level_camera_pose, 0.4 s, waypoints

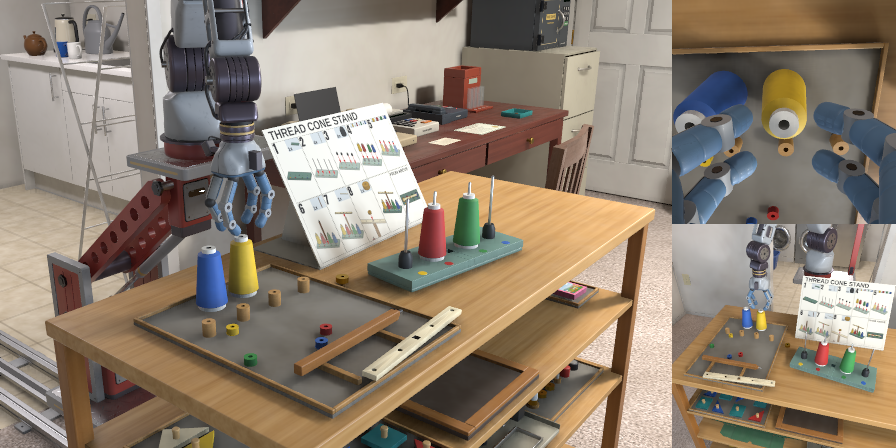R -170 420 1261, 0 100 0, 64 0 77, 40, tips 18 -28 146, 18 28 147, -18 28 146, -18 -28 146. Base. Camera 564, 0 32 95, 100 0 0
R457605565500600500564500577040t500500500i500500500m500500500r500500500 B500500500

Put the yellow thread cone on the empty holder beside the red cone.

R457617565499600499564501577040
